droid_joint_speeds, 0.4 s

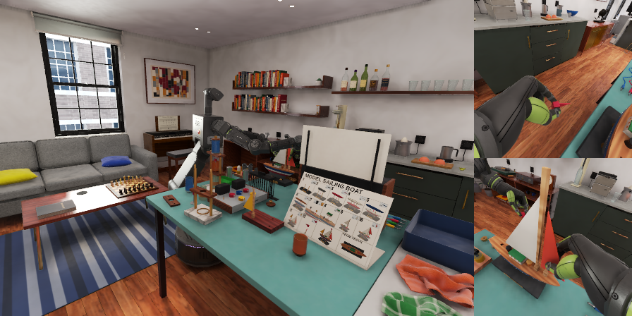R joints 49 58 -6 47 88 -98 -41, 490 -533 990, -14 41 -90, 90 43 6, 0, tips 19 43 124, 24 55 124, 8 52 123, -10 43 56, -22 42 51. L joints 73 -7 -84 54 59 -34 72, 591 -253 946, -13 -65 -75, -98 17 2, 3, tips 16 -35 124, 16 -60 125, 7 -45 62, -10 -42 56, -22 -42 51. Torso joints 444. Base. Camera -665 -1810 1404, 47 85 -24, 88 -47 3

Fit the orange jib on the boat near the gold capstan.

[-0.04, 0.00, 0.01, 0.01, 0.01, 0.02, 0.00, 1.00, 0.000, 0.000, 0.000, 0.000, 0.000, 0.000, 0.000, 0.000, 0.000, 0.000, 0.000, 0.000, 0.000, 0.000, 0.000, 0.00, 0.01, 0.00, 0.02, -0.01, 0.00, 0.01, 1.00, 0.000, 0.000, 0.000, 0.000, 0.000, 0.000, 0.000, 0.000, 0.000, 0.000, 0.000, 0.000, 0.000, 0.000, 0.000, 0.000, 0.000, 0.000, 0.000]
